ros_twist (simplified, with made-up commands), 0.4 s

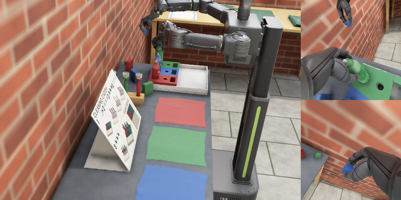R 635 -365 202, 3 17 -98, 99 -16 0, 20, tips 13 21 104, 21 52 106, 6 55 105, -8 36 47, -18 35 42. L 509 -180 158, -12 -15 -98, -83 55 1, 37, tips 13 -15 104, 20 -64 105, 4 -64 105, -8 -36 47, -18 -35 42. Base. Camera 292 1920 996, 11 -86 -50, -99 -15 4

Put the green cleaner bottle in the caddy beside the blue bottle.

right_twist: {linear: {x: 0.000, y: 0.000, z: 0.000}, angular: {x: 0.00, y: 0.00, z: 0.00}}
right_gripper: {position: 0.005}
right_thumb: {thumb_x: 0.000, thumb_y: 0.000, thumb_z: 0.000}
right_index: {index_x: 0.000, index_y: 0.000, index_z: 0.000}
right_middle: {middle_x: 0.000, middle_y: 0.000, middle_z: 0.000}
right_ring: {ring_x: 0.000, ring_y: 0.000, ring_z: 0.000}
right_little: {little_x: 0.000, little_y: 0.000, little_z: 0.000}
left_twist: {linear: {x: 0.000, y: 0.000, z: -0.023}, angular: {x: 0.00, y: 0.00, z: 0.00}}
left_gripper: {position: 0.022}
left_thumb: {thumb_x: 0.000, thumb_y: 0.000, thumb_z: 0.000}
left_index: {index_x: 0.000, index_y: 0.000, index_z: 0.000}
left_middle: {middle_x: 0.000, middle_y: 0.000, middle_z: 0.000}
left_ring: {ring_x: 0.000, ring_y: 0.000, ring_z: 0.000}
left_little: {little_x: 0.000, little_y: 0.000, little_z: 0.000}
cmd_vel: {linear: {x: 0.000, y: 0.000}, angular: {z: 0.000}}
